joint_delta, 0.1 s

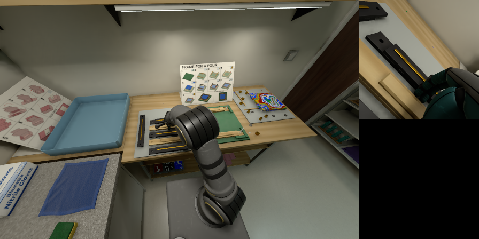R joints -36 28 -17 112 -42 8 63, 521 144 25, 1 0 -100, 100 0 1, 43, tips 13 12 105, 17 68 105, 4 67 105. Torso joints 585. Base. Head -9 49. Camera 16 148 654, 65 -10 -75, -15 -99 0

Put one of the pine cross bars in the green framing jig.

R504501505500502501497489t501506500i500493500m499491500 B500500500 E500499
